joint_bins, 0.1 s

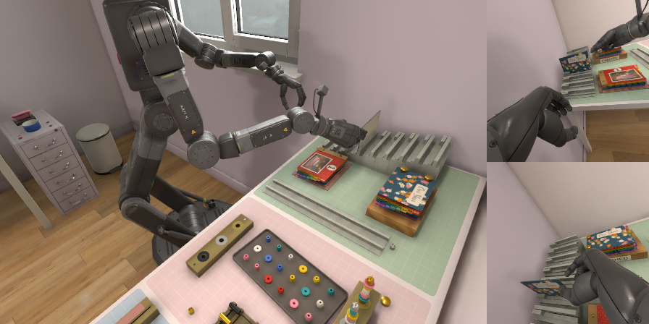R joints 7 13 7 94 0 -36 90, 573 -351 151, 81 41 -43, 42 -91 -7, 10, tips 16 29 124, 15 64 125, 6 43 74, -10 40 66, -22 39 60. L joints 41 21 -58 86 52 -44 16, 491 -41 116, -6 -37 -93, -80 58 -18, 31, tips 15 -24 124, 21 -70 125, 4 -69 125, -12 -70 122, -28 -72 109. Torso joints 394. Base. Camera 1 -998 644, 21 77 -60, 95 -31 -7

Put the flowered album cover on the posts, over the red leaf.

132 126 127 122 126 130 128 25 128 128 128 128 128 128 128 128 128 128 128 128 128 128 128 128 128 128 128 128 128 128 82 128 128 128 128 128 128 128 128 128 128 128 128 128 128 128 128 128 128 128
